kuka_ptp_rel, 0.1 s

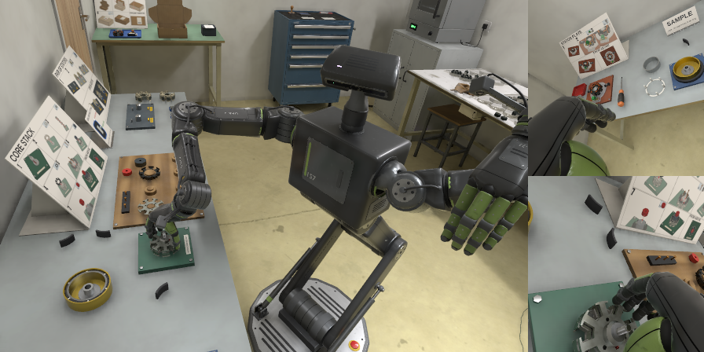R joints 96 33 -106 100 67 -104 137, 502 -212 37, 2 0 -100, 34 -94 1, 76, tips 15 2 125, 22 92 126, 4 93 125, -13 87 122, -27 89 109. L joints 30 124 17 97 125 -93 15, 282 404 438, 0 0 -100, -100 0 0, 96, tips 15 12 123, 21 -106 124, 4 -106 125, -13 -107 122, -28 -104 102. Torso joints 345. Base. Camera 804 495 774, -57 -60 -56, -76 65 7

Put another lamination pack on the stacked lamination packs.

R: PTP_REL {A1 -0.15, A2 -0.06, A3 -0.04, A4 -0.02, A5 -0.10, A6 0.06, A7 0.10}
R: GRIP(61.0)
R: SET_thumb({thumb_x 0.8, thumb_y -0.9, thumb_z 0.3})
R: SET_index({index_x -0.6, index_y -0.9, index_z -0.7})
